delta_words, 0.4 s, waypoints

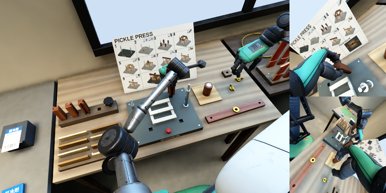R 364 599 532, 0 100 0, -96 0 -28, 38, tips 15 20 124, 24 73 126, 6 73 125, -10 40 66, -21 39 59. L 65 664 555, 0 100 -1, 22 -1 -98, 22, tips 15 -28 125, 23 -66 125, 6 -65 125, -10 -43 56, -22 -42 51. Base. Camera 796, -8 81 58, 100 10 0

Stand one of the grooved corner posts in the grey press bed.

R right 0 close 1t500500500i500500500r500500500l500500500 L left 1 down 14 cw 2 close 15t501490498i500506498m500504498r500501500l500500500 B500500500
